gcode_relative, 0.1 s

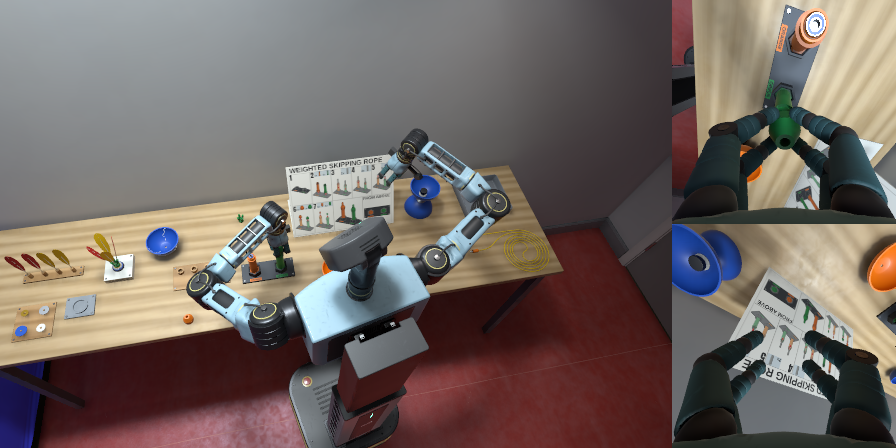R 492 -346 322, 24 10 -97, -39 92 0, 42, tips 19 -29 131, 19 29 131, -19 29 131, -19 -29 131. L 446 103 159, 1 0 -100, 100 6 1, 9, tips 19 13 130, 19 -13 130, -19 -13 130, -19 13 131. Base. Camera -336 275 1541, 49 -25 -84, -39 -92 4

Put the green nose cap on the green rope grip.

T1 G91 G1 X0.0 Y0.0 Z0.0 A0.0 B0.0 C0.0 S41.7
T2 G91 G1 X-0.7 Y0.1 Z-0.7 A0.0 B0.0 C0.0 S8.8
